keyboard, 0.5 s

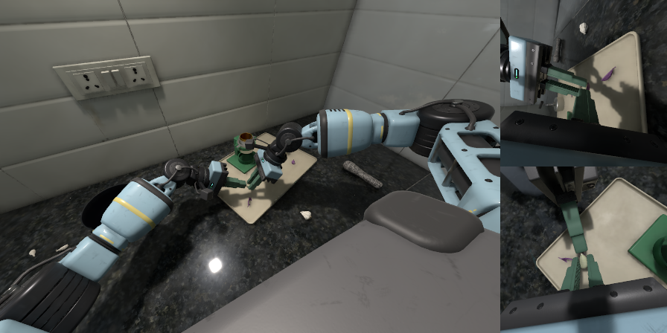R 5 456 372, -50 86 -10, -20 0 98, 14. L -28 451 367, 86 46 20, -43 89 -17, 0. Base. Head -27 45. Camera 514, 0 71 71, 100 0 0

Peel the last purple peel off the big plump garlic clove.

R> a1 f3
